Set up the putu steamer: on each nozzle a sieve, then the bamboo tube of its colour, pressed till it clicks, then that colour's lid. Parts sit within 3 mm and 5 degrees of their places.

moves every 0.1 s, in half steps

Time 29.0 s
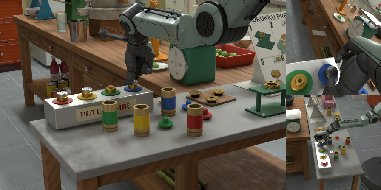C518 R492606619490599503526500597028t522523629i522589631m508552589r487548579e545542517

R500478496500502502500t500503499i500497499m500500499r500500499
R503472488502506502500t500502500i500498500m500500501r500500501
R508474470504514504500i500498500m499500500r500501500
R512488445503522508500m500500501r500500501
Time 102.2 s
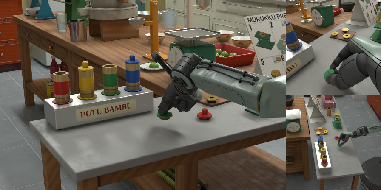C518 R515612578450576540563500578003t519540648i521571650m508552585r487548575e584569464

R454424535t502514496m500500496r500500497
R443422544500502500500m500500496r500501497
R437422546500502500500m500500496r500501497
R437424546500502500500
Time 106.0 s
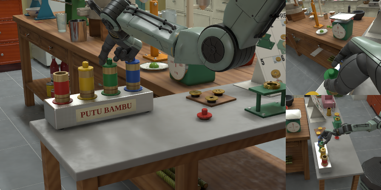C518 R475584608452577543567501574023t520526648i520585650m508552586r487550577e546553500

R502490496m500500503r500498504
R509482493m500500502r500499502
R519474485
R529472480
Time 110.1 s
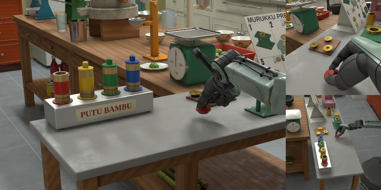C518 R546615593453577544569500573003t519538648i522569650m508552584r487548575e585569463

R442456494500496500500m500500496r500500497
R420454493500496500500m500500496r500501497
R406454492500494500500
R402454492500494500500m500500496r500501497
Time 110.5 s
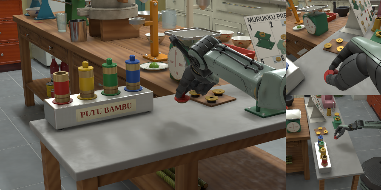C518 R527605591452577543566500575004t519538649i522569651m508552579r487549571e583569467

R402454492500494500500
R402456492500492500500m500501498r500501497
R400456489500492502500
R400456489498494502500
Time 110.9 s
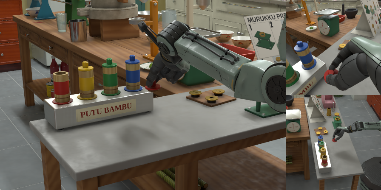C518 R505595588450577541563500578004t519538649i522569651m508553577r487550568e575568474

R402456492498494500500t503515495m500501499r500501499
R402456492500492500500
R400456491500492500500
R400458491500492500500
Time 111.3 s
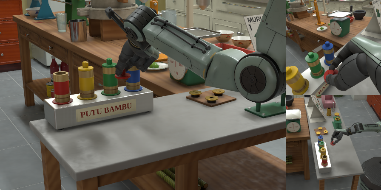C518 R483585586449577538559499581004t520538648i522569651m508554576r487551567e563564482

R400458493500492502500
R400460495500494502500
R400464499500494500500
R397472507498494500500
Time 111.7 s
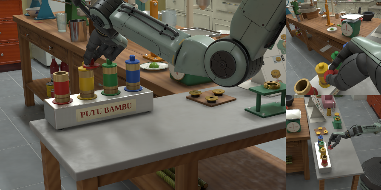C518 R461577585447577536555499583004t520538648i522569651m508554576r487551567e548558489

R397480513498494500500
R409494518500494500500
R424506521
R451514515500496502500
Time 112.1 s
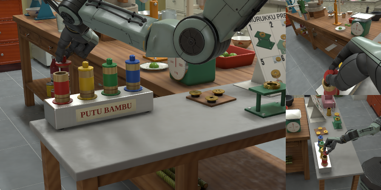C518 R441576589446577534553500585004t520538648i522569651m508554576r487551567e532547496

R478516507
R496514504
hold
hold
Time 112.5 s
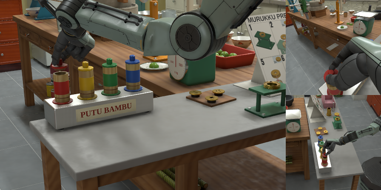C518 R440579590445577533552500586004t520538648i522569651m508554576r487551567e530545497

hold
R502508500
R502514502498500502500
R502518502
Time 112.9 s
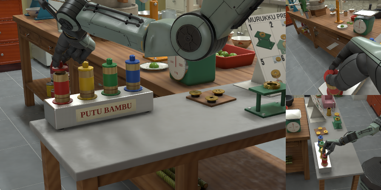C518 R440581590445577532552501586004t520538648i522569651m508554576r487551567e531545497

R502518500
R502516500
R500512500
Rt504515496
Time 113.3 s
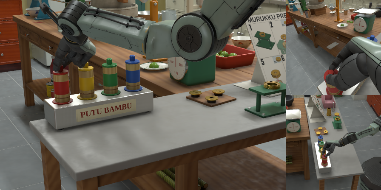C518 R440584590444577532552501586004t520538648i523569651m508554576r487551567e531546497

hold
hold
Rt502512497i501489496
R500500500t500504499i500496499
Rt500499500i500501500
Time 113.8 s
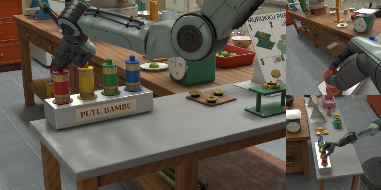C518 R440583590444577532552501586006t520537648i522570651m508554576r487551567e531546497

hold
Ri500501500
Rt500499500
Rt500497500i500503500
Rt500493500i499509499m500498503r500499504
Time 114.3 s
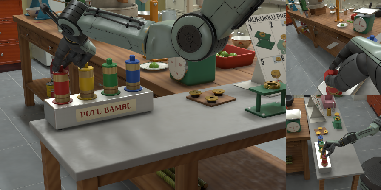C518 R440584590445577532552501586010t520534649i522573651m508554576r487551567e531546497

Rt499491500i498512499m500498505r500498506
Rt499499500i498504500m500499509r500499507
R502492498t499500500i499501500m500499508r500499507
R506484494t500497500i499502500m500500506r500499506
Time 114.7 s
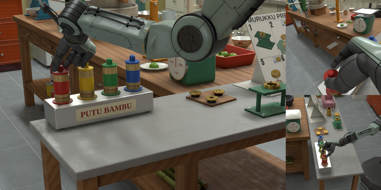C518 R441583590445577532552501586017t519530649i520580650m508552586r487549576e531546497

R515472489t500492500i499506500r500499504
R523458483t500490500i499509500m500500503
R536444472t500489500i500510500m499501502r500500501
R547436461t500491500i500509500
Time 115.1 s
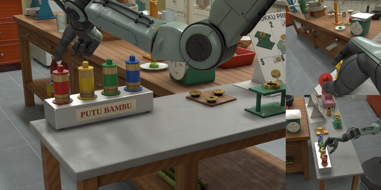C518 R447572585444577532552501586035t519518649i520592650m508552589r487548579e535550494

R551436451t500495500
R554438447t500499500
R551446451t500502500
R543458459
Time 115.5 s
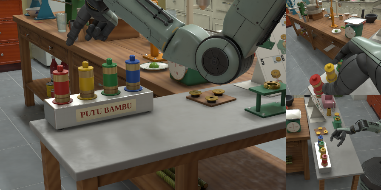C518 R459559574444576533552501586039t519516649i520595650m507553589r487549580e543556488

R532472470
R521484479
R511492491
hold
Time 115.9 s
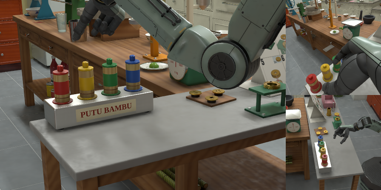C518 R463556570444577532552501586038t519517649i520595650m507553589r487549580e546558485

R500500500
hold
hold
hold
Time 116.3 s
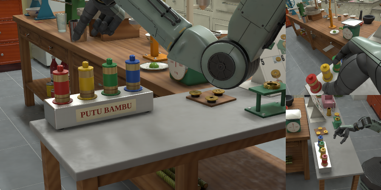C518 R463556570445577532552501586038t519517649i520595650m507553589r487549580e545558486

hold
hold
hold
hold
